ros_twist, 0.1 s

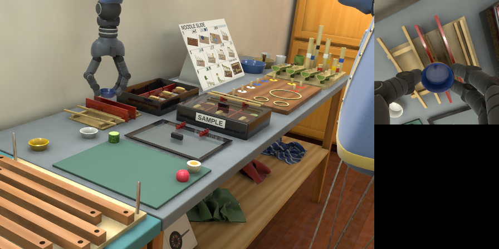R 910 -154 97, 0 1 -100, -62 -79 0, 43, tips 0 -33 176, 15 32 178, -15 32 178. Camera 197 1079 520, 30 -89 -35, -93 -35 8

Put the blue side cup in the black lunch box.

twist: {linear: {x: -0.022, y: -0.292, z: 0.009}, angular: {x: 0.03, y: 0.04, z: 0.69}}
gripper: {position: 0.028}
thumb: {thumb_x: 0.000, thumb_y: 0.000, thumb_z: 0.000}
index: {index_x: 0.000, index_y: 0.000, index_z: 0.000}
middle: {middle_x: 0.000, middle_y: 0.000, middle_z: 0.000}
